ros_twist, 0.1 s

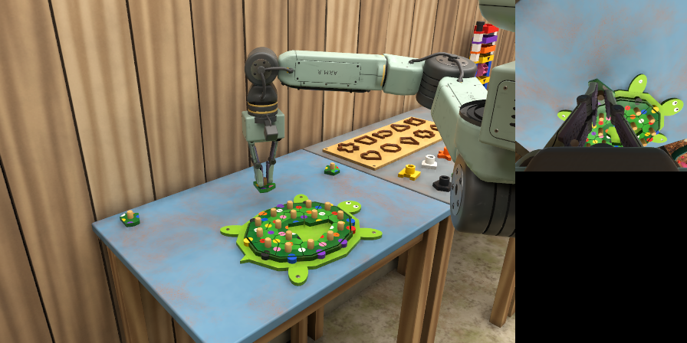R 730 -16 79, 1 0 -100, -45 -89 0, 11. Base. Camera 28 551 497, 72 -56 -41, -63 -78 -3

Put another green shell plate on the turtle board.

twist: {linear: {x: -0.171, y: -0.016, z: 0.008}, angular: {x: 0.01, y: -0.01, z: -1.56}}
gripper: {position: 0.008}
cmd_vel: {linear: {x: 0.000, y: 0.000}, angular: {z: 0.00}}
